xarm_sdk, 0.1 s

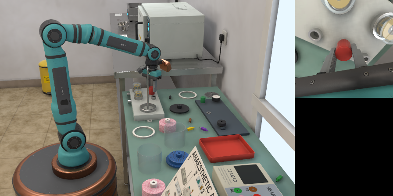R 491 241 67, 0 0 -100, -81 58 0, 35. Base. Camera 685 -1605 849, -11 90 -41, 99 11 -1
arm.set_servo_cartesian([490.6, 240.8, 67.4, 179.9, -0.2, -125.7])
arm.set_gripper_position(270)
base.move(0.0, 0.0, 0.0)

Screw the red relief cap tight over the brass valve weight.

arm.set_servo_cartesian([489.7, 240.1, 67.2, 180.0, -0.3, -158.7])
arm.set_gripper_position(247)
base.move(0.1, 0.0, 0.0)
